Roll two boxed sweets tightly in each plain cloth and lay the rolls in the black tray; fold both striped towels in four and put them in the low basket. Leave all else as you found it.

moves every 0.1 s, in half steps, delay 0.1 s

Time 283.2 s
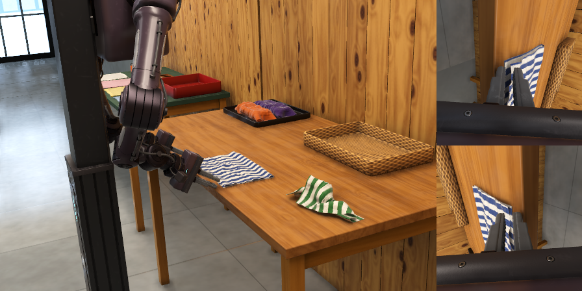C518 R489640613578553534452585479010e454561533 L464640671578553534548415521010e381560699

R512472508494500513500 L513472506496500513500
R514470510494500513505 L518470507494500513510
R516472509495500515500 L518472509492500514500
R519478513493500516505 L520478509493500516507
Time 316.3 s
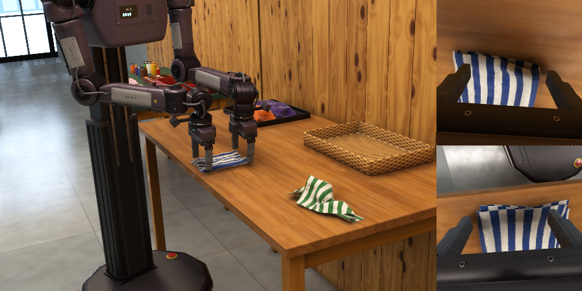C518 R476639655495599509459490590100e391573662 L509638669493599514541515410101e463574733

R498508500 L498508502
R496504503
R497500505 L496500503
R495500507 L495500505
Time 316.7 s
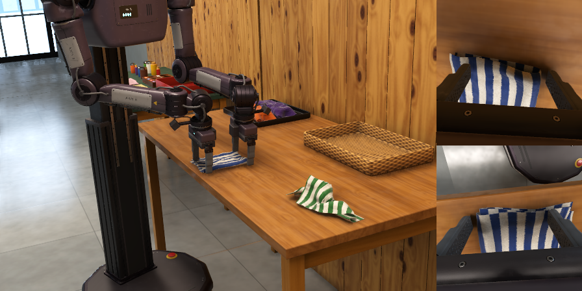C518 R476641655495599509459490590100e391573661 L509640669493599514541515410101e463574733

R495500507 L493500507
R496498509 L496498509
R495492507 L495492507
R495490505 L497488505
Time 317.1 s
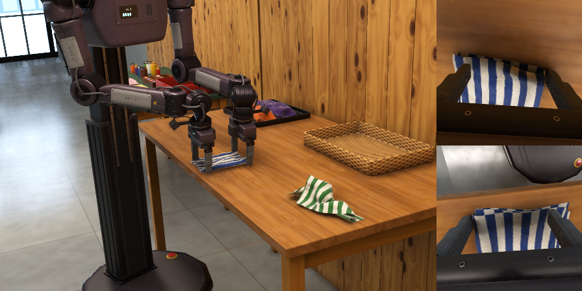C518 R476641657495599509459490590100e390573662 L509641670493599514541515410101e463574734

R495490505 L497490505
R497490505 L497492505
R497492505 L495492505
R497492505 L495492505
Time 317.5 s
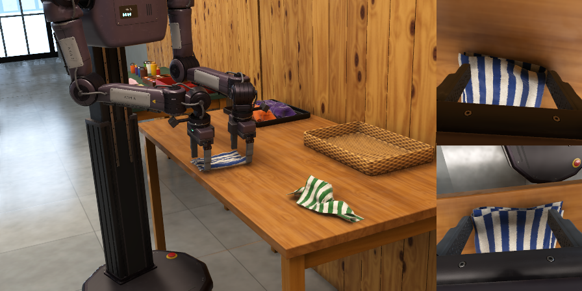C518 R475639658495599509459490590100e390573662 L508639671493599514541515410101e461574735

R495492505 L495492505
R495492505 L495492505
R495494505 L497492507
R497496505 L497494505
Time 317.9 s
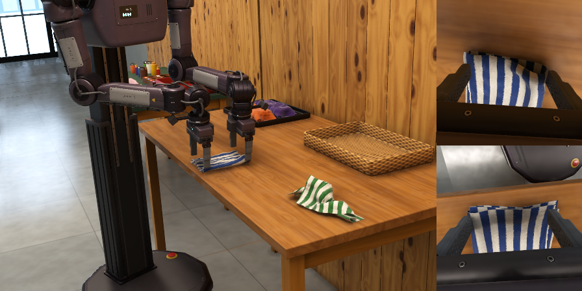C518 R475638659495599509459490590100e389573663 L508637672493599514541515410101e459574735

L496496503
R498498502
hold
R498498500
hold
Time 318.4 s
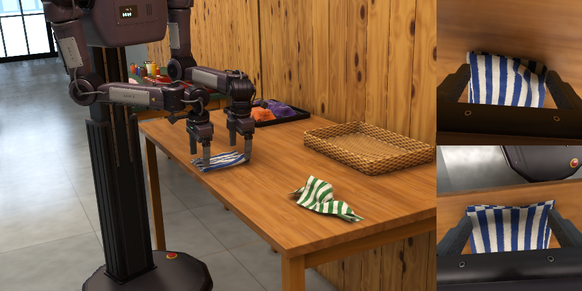C518 R474637660495599509459490590100e389573664 L508636673493599514541515410101e459574735

R499500494
R502500487
R504500487
R504502489
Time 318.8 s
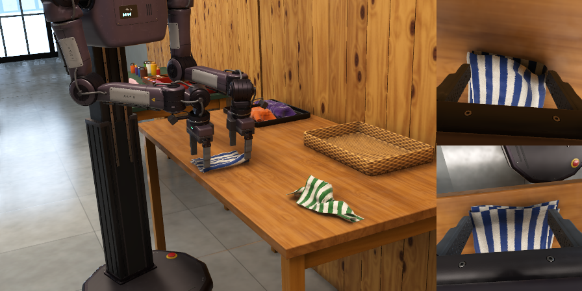C518 R475637658495599509459490590100e389573663 L507636673493599514541515410101e459574735

R501506492
R499510496
R498514498
R498514498
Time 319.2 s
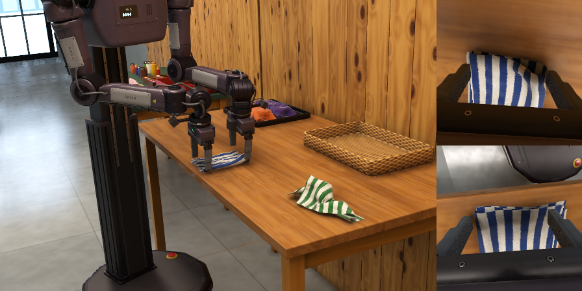C518 R476639656495599509459490590100e390573662 L508636673493599514541515410101e459574735

R498510498
R498508500
R497504505
R496500509
